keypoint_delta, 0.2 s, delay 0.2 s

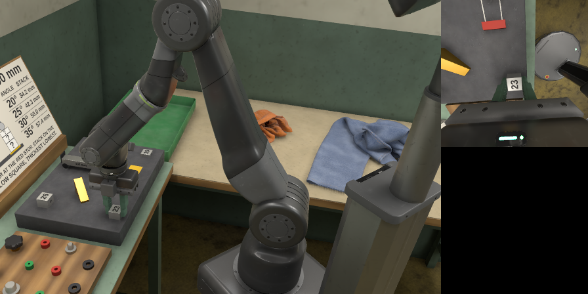R -209 726 838, 1 100 0, 99 -1 -17, 30. Base. Camera 745, 4 52 85, 100 -8 0

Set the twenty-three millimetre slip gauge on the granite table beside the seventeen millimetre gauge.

R502464540509501498489501502 B500500500
